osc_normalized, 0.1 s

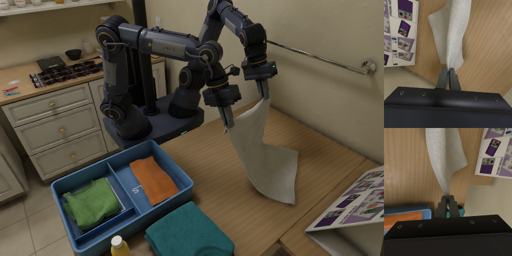R 529 -5 266, 39 8 -92, 90 18 40, 6. L 484 224 265, 39 8 -92, -90 -18 -40, 6. Base. Camera 966 -480 733, -64 48 -61, 60 80 0

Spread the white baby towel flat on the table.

[0.040, -0.014, 0.069, 0.010, -0.053, -0.017, 0.87, 0.056, -0.011, 0.071, 0.007, -0.051, -0.018, 0.87, 0.000, 0.000, 0.000]
